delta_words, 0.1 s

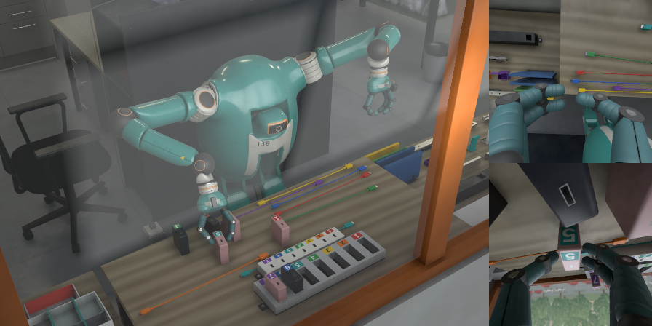R -120 1161 1326, 19 84 -50, 94 -1 34, 35, tips 0 -27 145, 12 26 146, -12 25 146. L 439 988 1764, 8 99 -13, -85 0 -53, 14, tips 0 16 130, 12 -15 131, -12 -15 131. Base. Camera 1233, -2 55 83, 100 4 0

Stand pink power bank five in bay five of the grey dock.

R up 1 close 7t500503500i500496500m500496500 L away 1t500500500i500501500m500501500 B500500500
